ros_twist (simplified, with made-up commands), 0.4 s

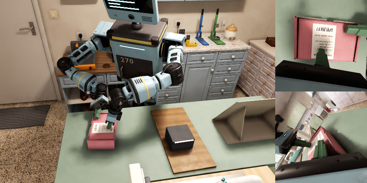R 538 -53 78, 92 35 -20, 15 -76 -63, 0. L 587 51 82, 7 -26 -96, -97 -24 0, 0. Base. Camera 1278 464 870, -77 -28 -57, -36 93 2

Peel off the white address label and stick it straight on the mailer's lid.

right_twist: {linear: {x: 0.000, y: 0.000, z: 0.000}, angular: {x: 0.00, y: 0.00, z: 0.00}}
right_gripper: {position: 0.001}
left_twist: {linear: {x: -0.007, y: -0.151, z: -0.001}, angular: {x: 0.00, y: 0.00, z: 0.00}}
left_gripper: {position: 0.000}
cmd_vel: {linear: {x: 0.000, y: 0.000}, angular: {z: 0.000}}
